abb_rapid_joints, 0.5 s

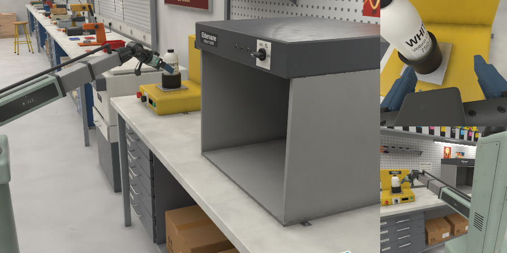R joints -19 105 132 132 5 -48 -3, 918 310 223, 77 33 -54, 37 -93 -5, 93. Camera 219 -1787 662, 35 88 -32, 93 -37 -1
MoveAbsJ [-18.7,104.5,132.0,132.0,5.4,-47.7,-2.9], vmax, fine, tool0;
g_MoveTo 93.5;

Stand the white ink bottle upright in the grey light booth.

MoveAbsJ [-21.8,104.9,143.8,143.9,8.3,-45.0,-9.2], vmax, fine, tool0;
